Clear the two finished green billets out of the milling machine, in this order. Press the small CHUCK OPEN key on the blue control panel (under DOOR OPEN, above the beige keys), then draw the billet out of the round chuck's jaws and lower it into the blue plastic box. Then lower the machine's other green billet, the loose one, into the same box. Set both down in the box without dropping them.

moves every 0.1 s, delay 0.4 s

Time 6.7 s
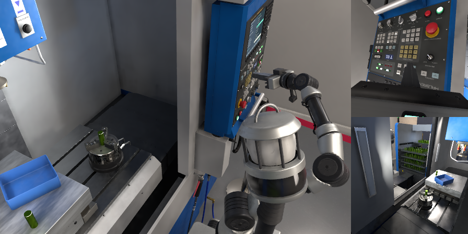C538 R588683561450534580415500447000e627691422

hold
hold
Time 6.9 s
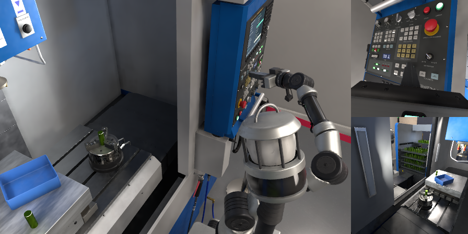C538 R585683562450534580415500447000e626690423

hold
R506500497
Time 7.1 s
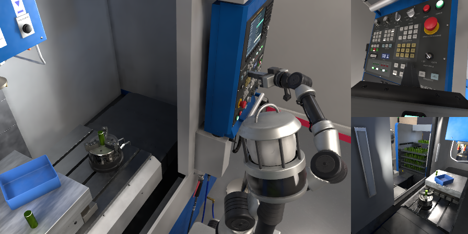C538 R584683563450534580415500447000e626689423

R515501490
R527501478499500500500
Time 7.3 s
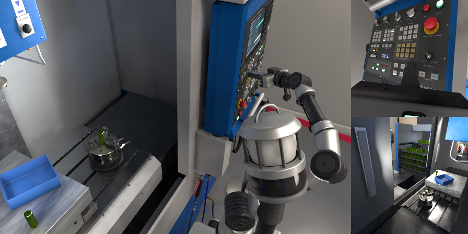C538 R584683563450534580415500447000e626689424

R533502466498500499500
R522505453496499497500
R505509444493498496500
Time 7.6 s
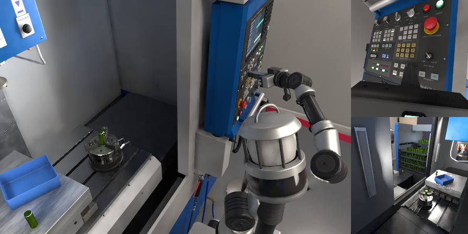C538 R585683563450534580415500447000e626690423

R484511441491497494500
R471513442490496494500
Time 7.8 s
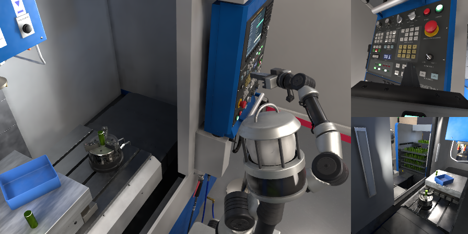C538 R589684560450534580415500447000e627691421

R462515446490496493500
R457517449489497493510
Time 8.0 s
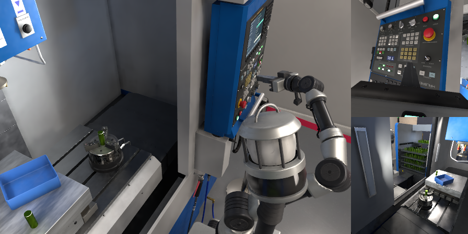C538 R594684552450536579415500447000e628693415

R452519454490497493506
R448521460490497493500e479490477
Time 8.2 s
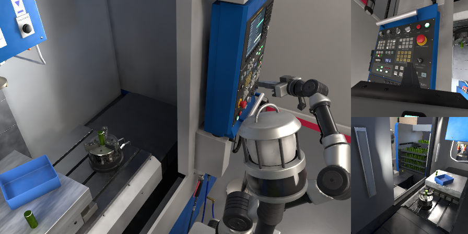C538 R593686542451541577416500446000e626692407

R444523467491497493505
R442523473491497493507
